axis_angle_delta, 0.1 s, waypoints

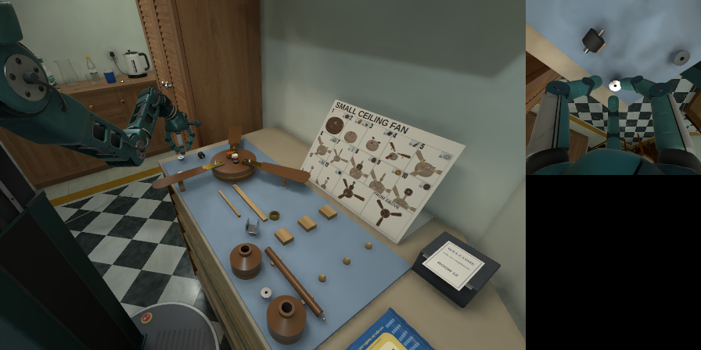R 147 544 61, -1 -1 -100, -70 -72 1, 30, tips 0 -28 151, 18 10 151, -18 11 151. Base. Camera 441 -378 566, 3 81 -58, 100 -6 -2

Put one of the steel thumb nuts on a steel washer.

position: -1.4 0.0 -0.5; rotation: 0.14 -0.03 0.99 3.5; gripper: 2.8; thumb: 0.0 0.0 0.1; index: 0.4 0.2 0.2; middle: -0.3 0.2 0.2
base: 0.0 0.0 0.0
